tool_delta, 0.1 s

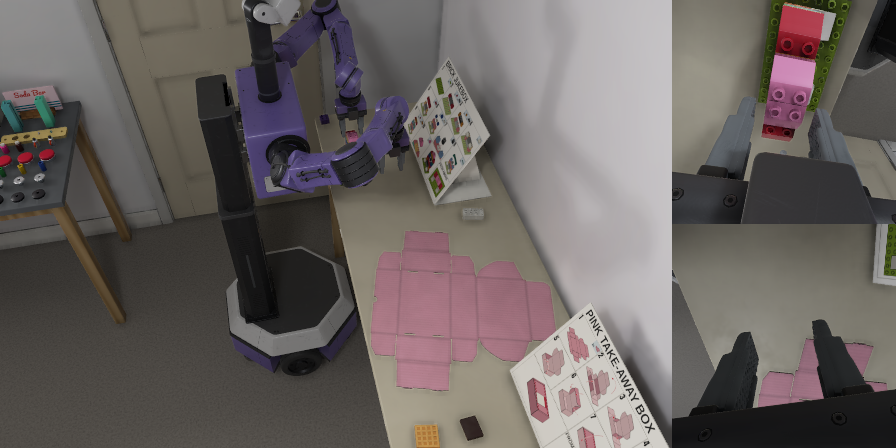R 97 1292 1386, 0 100 0, 98 0 19, 47. L -17 1331 1609, 1 100 0, -98 0 -20, 47. Base. Camera 1479, -4 74 67, 100 5 0

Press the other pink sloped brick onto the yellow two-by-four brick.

R500500500 L487500450500500500540
